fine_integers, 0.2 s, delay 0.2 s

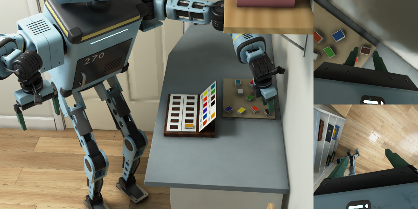R 420 -426 278, 0 0 -100, 0 -100 0, 110. L 653 409 48, 7 22 -97, 94 -35 -1, 44. Base. Camera 1687 -822 1286, -66 44 -61, 59 81 -5
41960,-42611,27773,-31414,0,-17,11000,65262,40926,4787,-24506,-17050,-2871,4395,0,0,0

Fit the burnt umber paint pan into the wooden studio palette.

41983,-42612,27752,-31415,0,-9,11000,65291,40846,2872,-24401,-17176,-2855,4395,-10,7,1
